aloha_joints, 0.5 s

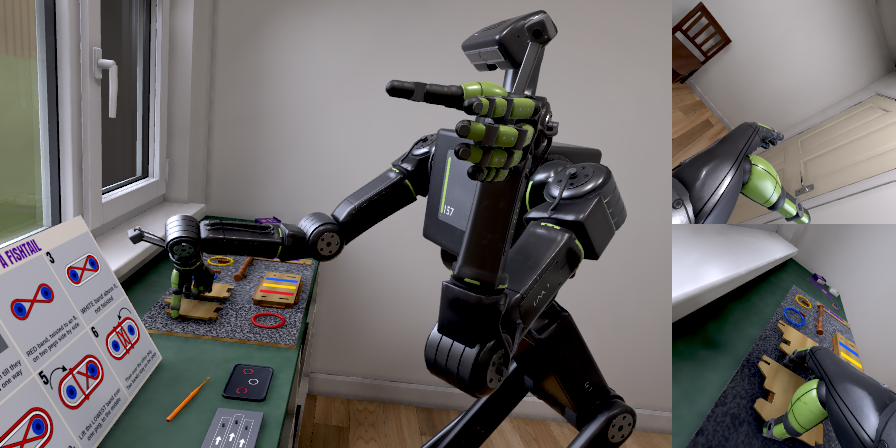R joints 51 0 -6 44 -31 -108 114, 579 -306 26, 8 -4 -100, -43 -90 0, 78, tips 15 1 125, 24 93 126, 6 94 125, -10 40 64, -21 40 58. L joints 50 16 13 136 -20 -99 96, 456 422 517, 100 6 6, 5 -99 13, 96, tips 15 12 123, 21 -106 124, 4 -106 125, -13 -107 122, -28 -104 102. Torso joints 376. Base. Camera 690 810 515, -37 -90 -24, -93 35 10
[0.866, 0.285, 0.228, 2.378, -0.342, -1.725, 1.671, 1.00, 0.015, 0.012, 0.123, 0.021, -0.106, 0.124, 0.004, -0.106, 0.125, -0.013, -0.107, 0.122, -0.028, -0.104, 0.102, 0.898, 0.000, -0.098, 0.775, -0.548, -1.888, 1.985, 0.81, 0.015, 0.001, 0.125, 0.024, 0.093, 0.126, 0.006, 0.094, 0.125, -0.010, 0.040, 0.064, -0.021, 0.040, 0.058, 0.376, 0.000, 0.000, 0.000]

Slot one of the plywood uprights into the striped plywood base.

[0.866, 0.285, 0.228, 2.378, -0.341, -1.725, 1.671, 1.00, 0.015, 0.012, 0.123, 0.021, -0.106, 0.124, 0.004, -0.106, 0.125, -0.013, -0.107, 0.122, -0.028, -0.104, 0.102, 0.906, 0.004, -0.102, 0.843, -0.556, -1.953, 1.942, 0.66, 0.016, 0.037, 0.122, 0.023, 0.074, 0.125, 0.006, 0.076, 0.123, -0.010, 0.040, 0.059, -0.020, 0.041, 0.053, 0.376, 0.000, 0.000, 0.000]
